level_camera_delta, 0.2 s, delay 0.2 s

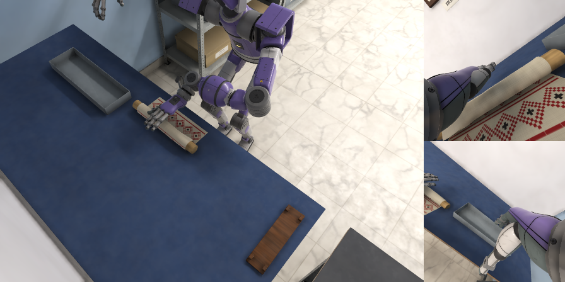R -428 825 1217, 0 100 0, -60 0 -80, 96, tips 15 -12 123, 21 106 124, 4 106 125, -13 107 122. L -207 1086 810, -31 88 -35, 59 47 66, 30, tips 55 -104 74, 26 -144 97, 5 -153 102, -18 -145 97. Base. Camera 1107, 0 83 55, 100 0 0

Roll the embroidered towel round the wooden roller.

R500500500 L439506432500500501500t500500500i500500500r500501500 B500500500
